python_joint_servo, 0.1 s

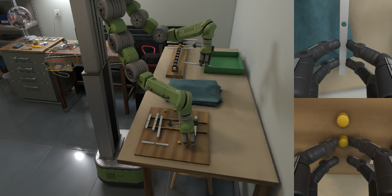R joints 42 18 13 59 158 98 20, 483 -512 27, 19 0 -98, 3 100 1, 14, tips 18 -14 147, 18 16 147, -18 14 147, -18 -15 146. L joints -12 31 14 63 128 137 28, 602 89 165, 0 0 -100, 37 93 0, 7, tips 18 11 146, 18 -11 146, -18 -12 146, -18 11 146. Torso joints 814. Base. Camera 396 -1351 827, -11 83 -54, 99 11 -4
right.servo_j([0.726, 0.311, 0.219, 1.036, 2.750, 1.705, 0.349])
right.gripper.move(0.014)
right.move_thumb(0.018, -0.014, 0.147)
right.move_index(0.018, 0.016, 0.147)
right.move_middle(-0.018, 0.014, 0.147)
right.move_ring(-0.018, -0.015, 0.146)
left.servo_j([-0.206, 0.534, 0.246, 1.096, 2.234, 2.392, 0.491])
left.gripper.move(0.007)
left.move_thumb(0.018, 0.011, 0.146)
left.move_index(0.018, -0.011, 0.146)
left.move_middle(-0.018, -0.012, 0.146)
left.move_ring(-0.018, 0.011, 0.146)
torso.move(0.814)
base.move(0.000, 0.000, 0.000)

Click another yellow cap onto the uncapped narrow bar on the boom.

right.servo_j([0.726, 0.313, 0.216, 1.034, 2.752, 1.698, 0.351])
right.gripper.move(0.012)
right.move_thumb(0.018, -0.013, 0.147)
right.move_index(0.018, 0.015, 0.147)
right.move_middle(-0.018, 0.009, 0.147)
right.move_ring(-0.018, -0.011, 0.146)
left.servo_j([-0.207, 0.535, 0.248, 1.093, 2.230, 2.397, 0.488])
left.gripper.move(0.000)
left.move_thumb(0.018, -0.001, 0.140)
left.move_index(0.018, 0.005, 0.139)
left.move_middle(-0.018, 0.005, 0.139)
left.move_ring(-0.018, -0.005, 0.139)
